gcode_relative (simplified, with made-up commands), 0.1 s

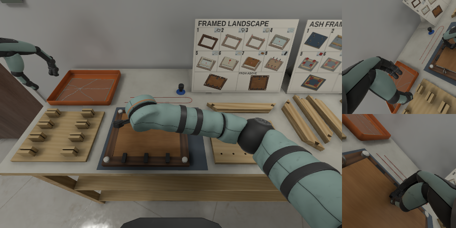R 496 84 893, 9 3 -100, 100 1 9, 6, tips 12 31 103, 16 49 105, 4 50 104. L 462 320 1102, 0 0 -100, -95 30 0, 44, tips 12 -11 104, 18 -68 105, 3 -68 105. Base. Head 0 41. Camera 162 2 1329, 63 0 -78, 0 -100 0

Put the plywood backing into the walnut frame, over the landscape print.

T1 G91 G1 X-0.6 Y-0.1 Z-2.5 A0.0 B1.3 C0.0 S0.0
T1 M100 (index) -1.2 -0.9 -0.1
T1 M100 (middle) -0.5 -1.7 -1.1
T2 G91 G1 X0.0 Y0.0 Z0.0 A0.0 B0.0 C0.0 S44.1
